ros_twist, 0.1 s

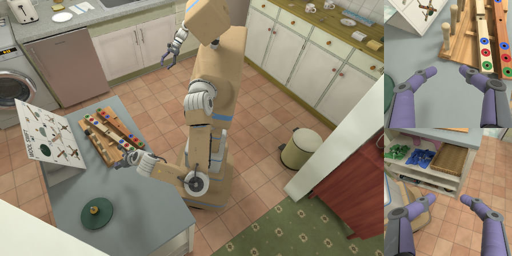R 373 -350 130, 36 67 -65, 88 -47 0, 41, tips 0 -29 146, 0 28 147. L 380 405 124, 69 -22 -69, -31 -95 -1, 37, tips 0 27 146, 0 -26 146. Base. Camera -73 858 1100, 12 -59 -80, -98 -22 1

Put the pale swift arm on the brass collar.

right_twist: {linear: {x: 0.003, y: -0.003, z: -0.002}, angular: {x: 0.00, y: 0.00, z: 0.00}}
right_gripper: {position: 0.041}
right_thumb: {thumb_x: 0.000, thumb_y: 0.000, thumb_z: 0.000}
right_index: {index_x: 0.000, index_y: 0.000, index_z: 0.000}
left_twist: {linear: {x: 0.112, y: -0.197, z: -0.037}, angular: {x: 0.03, y: 0.01, z: -0.21}}
left_gripper: {position: 0.037}
left_thumb: {thumb_x: 0.000, thumb_y: 0.000, thumb_z: 0.000}
left_index: {index_x: 0.000, index_y: 0.000, index_z: 0.000}
cmd_vel: {linear: {x: 0.000, y: 0.000}, angular: {z: 0.00}}
